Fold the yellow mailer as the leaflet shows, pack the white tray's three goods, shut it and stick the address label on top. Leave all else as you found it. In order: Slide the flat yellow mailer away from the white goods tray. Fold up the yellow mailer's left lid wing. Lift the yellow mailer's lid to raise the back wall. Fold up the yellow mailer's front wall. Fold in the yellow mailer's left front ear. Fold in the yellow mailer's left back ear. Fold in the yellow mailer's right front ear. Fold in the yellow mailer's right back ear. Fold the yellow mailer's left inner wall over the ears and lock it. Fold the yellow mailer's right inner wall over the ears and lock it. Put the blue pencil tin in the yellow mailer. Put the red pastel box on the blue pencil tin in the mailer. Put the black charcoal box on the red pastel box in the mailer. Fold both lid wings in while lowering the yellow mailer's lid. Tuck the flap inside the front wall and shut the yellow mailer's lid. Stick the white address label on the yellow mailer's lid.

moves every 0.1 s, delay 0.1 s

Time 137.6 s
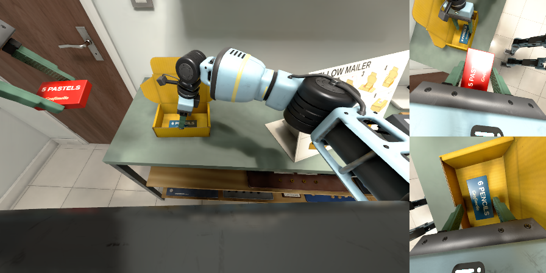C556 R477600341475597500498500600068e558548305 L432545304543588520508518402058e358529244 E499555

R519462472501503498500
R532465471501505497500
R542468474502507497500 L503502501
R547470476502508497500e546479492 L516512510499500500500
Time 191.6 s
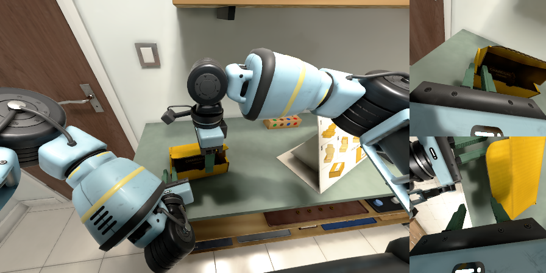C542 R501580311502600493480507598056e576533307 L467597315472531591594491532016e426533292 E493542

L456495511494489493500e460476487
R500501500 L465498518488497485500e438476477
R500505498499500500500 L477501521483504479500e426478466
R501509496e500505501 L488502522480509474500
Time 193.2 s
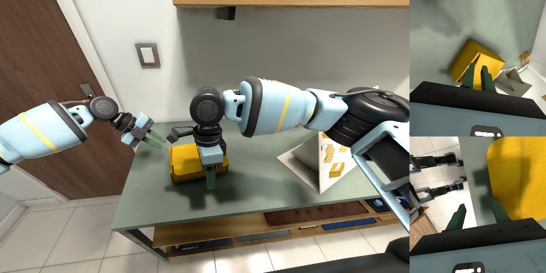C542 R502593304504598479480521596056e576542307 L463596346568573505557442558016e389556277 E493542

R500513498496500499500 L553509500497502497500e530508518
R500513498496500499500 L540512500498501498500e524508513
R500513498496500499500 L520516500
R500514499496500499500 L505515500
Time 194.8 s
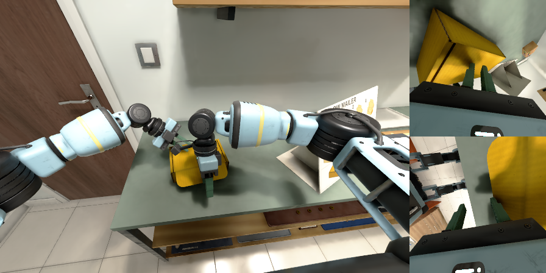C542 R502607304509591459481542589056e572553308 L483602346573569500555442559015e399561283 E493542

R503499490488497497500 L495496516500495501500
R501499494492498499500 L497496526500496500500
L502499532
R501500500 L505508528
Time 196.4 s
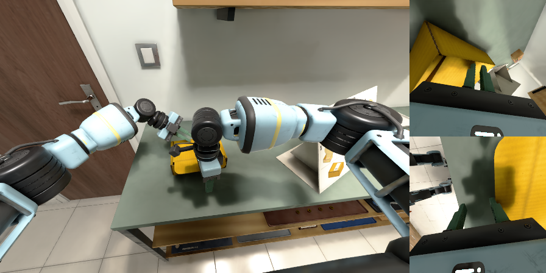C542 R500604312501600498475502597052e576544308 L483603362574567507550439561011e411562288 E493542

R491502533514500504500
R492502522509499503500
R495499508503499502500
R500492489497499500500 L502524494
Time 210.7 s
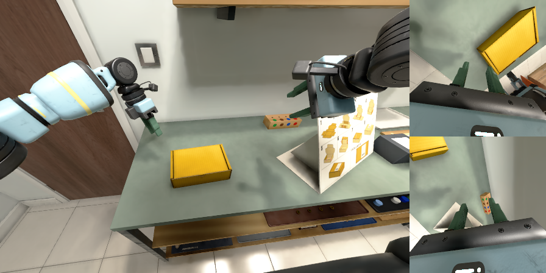C542 R566547336496572569494431572049e636533263 L454584349523597488565476428040e407540287 E493542

R560480499508501501500 L500496509510535510500
R559480499507502501500 L500496510510535510500
R555481499507502500500 L500495510510533510500
R536488499505501500500 L500497506507521506500
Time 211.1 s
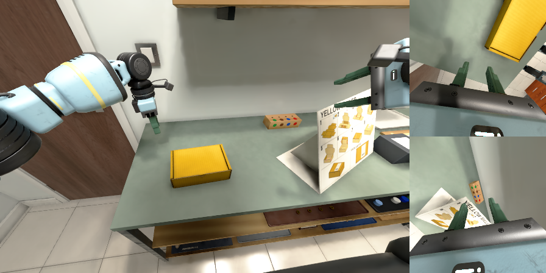C542 R592539335496564577497423564049e644541244 L454583353504600496521496402040e413537289 E493542

hold
hold
hold
hold
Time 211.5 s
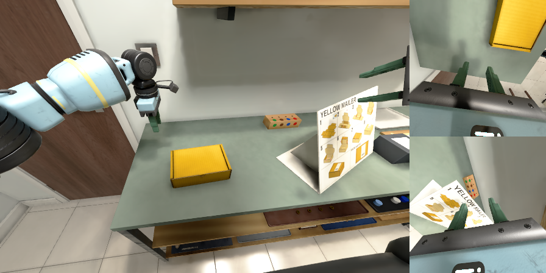C542 R598537335496561579497421561049e645542242 L454582354500600500509500400040e413536289 E493542

hold
L501500500
hold
R500500500
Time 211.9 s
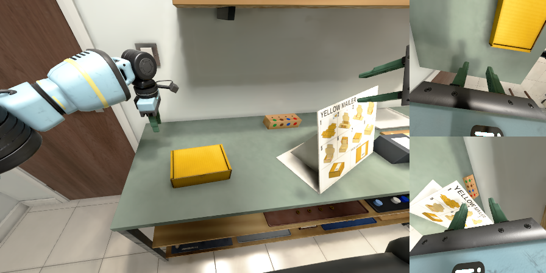C542 R598537335496561579497421561049e645542242 L454582354500600500510500400040e413536289 E493542

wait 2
B499498500
B498494502
B495488504
B493482505
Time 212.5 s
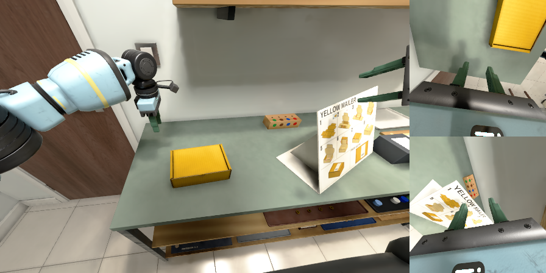C542 R598537335496561579497421561049e646542242 L454582354501600500510500400040e414536289 E493542

B490476506
B488472508
B487468509
B487466510
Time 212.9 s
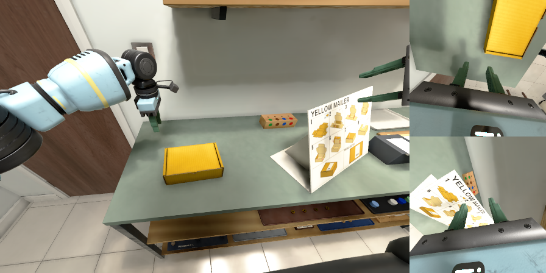C542 R598537335496561579497421561049e647542242 L454582354501600500510500400040e415536288 E493542

L501500500 B486465510
B486466510
B486467510
B487469509
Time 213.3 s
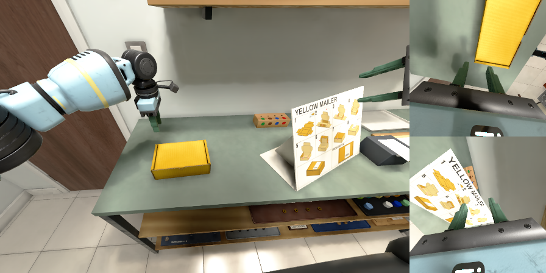C542 R598537335496561579497421561049e646542242 L454582354500600500510500400040e414536288 E493542

B489472508
B491476506
B492481505
B495487504
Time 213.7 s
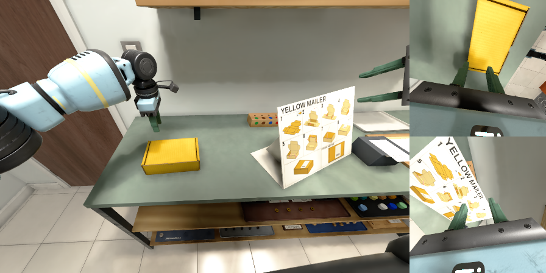C542 R598537335496561579497421561049e645542242 L454582354500600500510500400040e413536289 E493542

B497494502
hold
hold
hold
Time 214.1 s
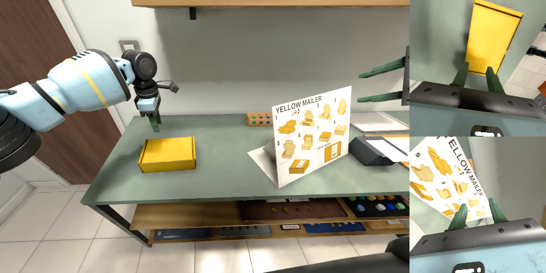C542 R598537335496561579497421561049e644542242 L454582354500600500510500400040e413536289 E493542

hold
R505502499
R523509495
R543517490
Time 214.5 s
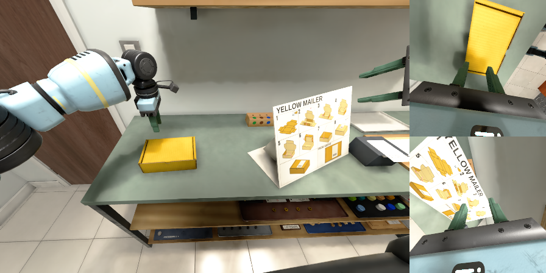C542 R600538335496561579497421561049e645544238 L454582354500600500510500400040e413536289 E493542

R555521488
R557522487
R555521488e498518463
R554522488e497517470
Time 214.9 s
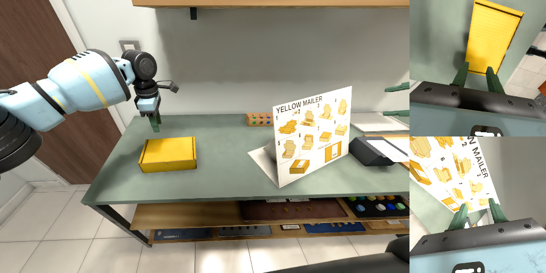C542 R622547329496562579497421562049e646551221 L454582354500600500510500400040e412537289 E493542

R555522489e497513474
R555523489e496511477
R553525489500501499500e496511482
R550526491
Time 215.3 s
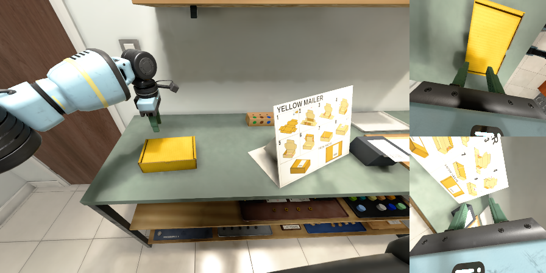C542 R646556324495561579497421561049e644556211 L454582354500600500510500400040e413536289 E493542

R548531493
R546531494
R546534494e499507500
R544535495e500507505
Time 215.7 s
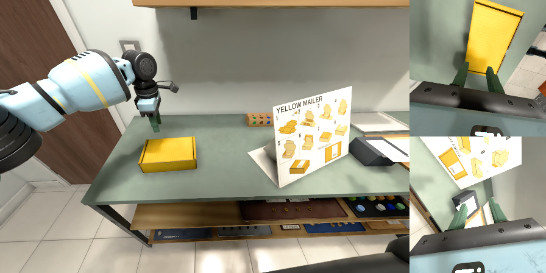C542 R667570321496562579497421562049e644559209 L454582354500600500510500400040e413537289 E493542

R541535498500501500500e501505509
R537536501e501505512
R526537507
R514533514
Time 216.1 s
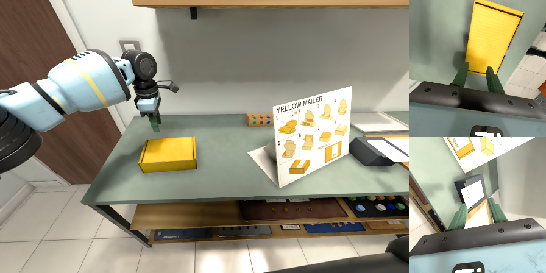C542 R683586321496562579498421562049e644561214 L454582354500600500510500400040e413536289 E493542

R505521511
hold
hold
hold
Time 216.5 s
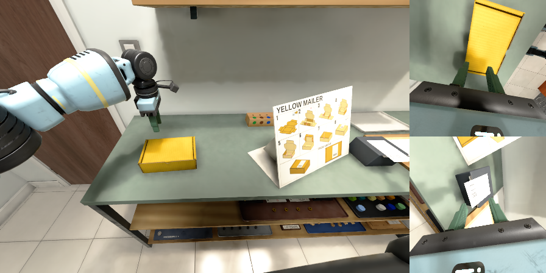C542 R685593324496562579497421562049e645560217 L454582354500600500510500400040e413536289 E493542

hold
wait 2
R499500501
hold
hold
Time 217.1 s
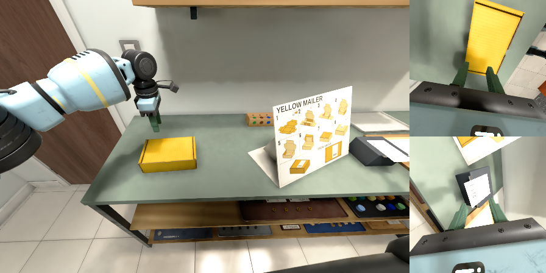C542 R685593325496562579498421562049e645560217 L454582354500600500510500400040e413536289 E493542

hold
R498513505
R496524510
R496523514500501500500
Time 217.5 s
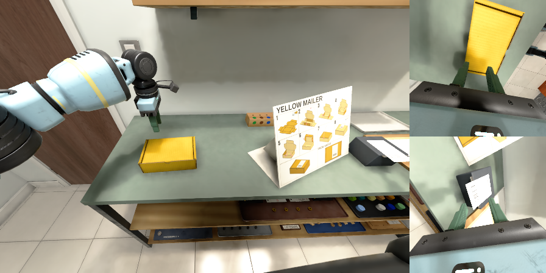C542 R684598327496562579497421562049e645560219 L454582354500600500510500400040e413536289 E493542

R497514516
R498507517e502490516
R499503516
R499501510
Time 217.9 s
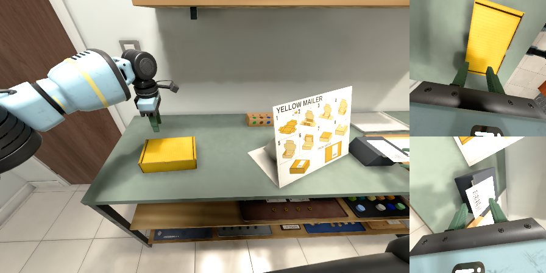C542 R683602334497562579498421562049e646558225 L454582354500600500510500400040e413536289 E493542

hold
hold
hold
hold
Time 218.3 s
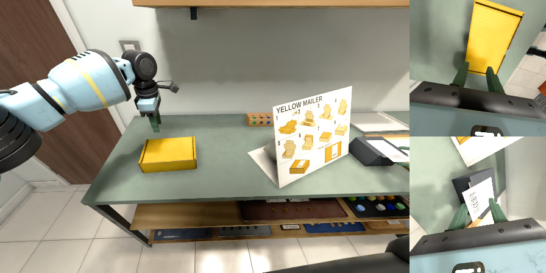C542 R683602335497562579498421562049e646557226 L454582354500600500510500400040e413537289 E493542

R500500500500500500460
R500500500500500500460
R500500500500500500460
R500500500500500500470
hold
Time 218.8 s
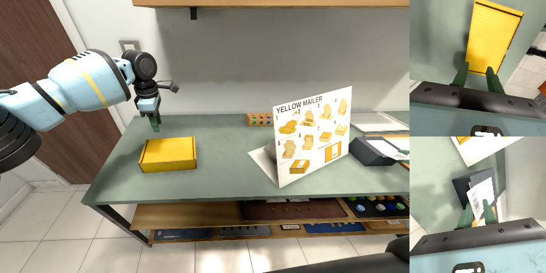C542 R683602335497562579498421562009e646557226 L454582354500600500510500400040e413537289 E493542

hold
hold
hold
R500491500
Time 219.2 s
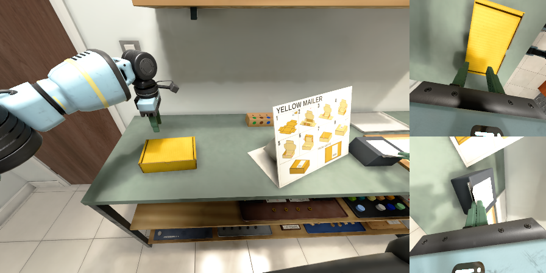C542 R683602335497561579498421561000e646557226 L454582354500600500510500400040e413537289 E493542

R500478501500500500500
R500467497503500500500
R500462490506500501500
R496458483509500501500
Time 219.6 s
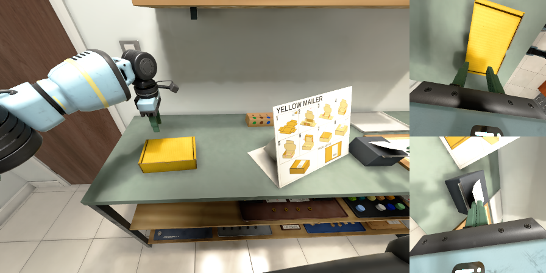C542 R683590333497558581498418558000e646557222 L454582354500600500510500400040e413537289 E493542

R489456479510500500500
R472458486507500500500
R456461498e497500481
R447464505501499500500
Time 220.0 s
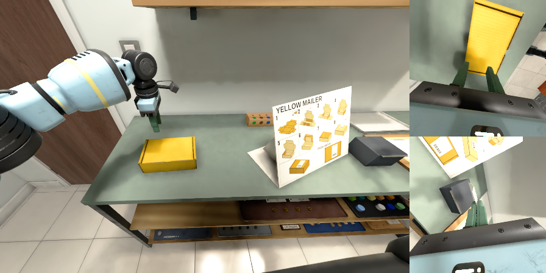C542 R672571328497550587498413549000e644559211 L454582354500600500510500400040e413537289 E493542

R446465507501499501500
R446466506501499501500
R445466506501499501500e502493505
R445467506501499501500e502497511
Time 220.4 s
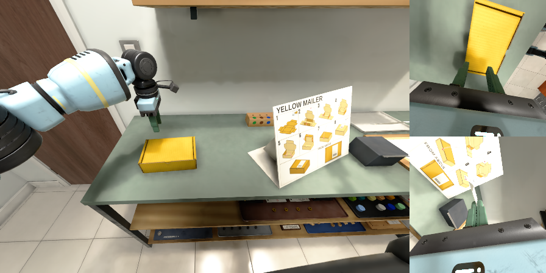C542 R649556330496548588498412548000e644555210 L454582354500600500510500400040e413536289 E493542

R444469507501499500500
R443470507501499500500
R442476506
R441475506e503489532
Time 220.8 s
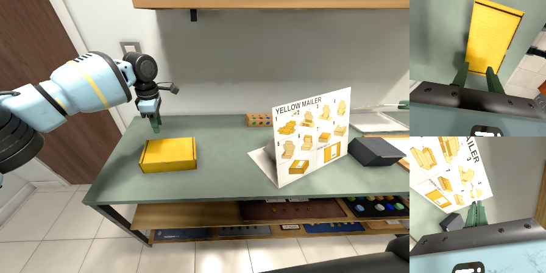C542 R625544333496547588498412547000e646553218 L454584354500600500510500400040e413537289 E493542

R440477505
R441479505
R440479505
R439482505500499501500
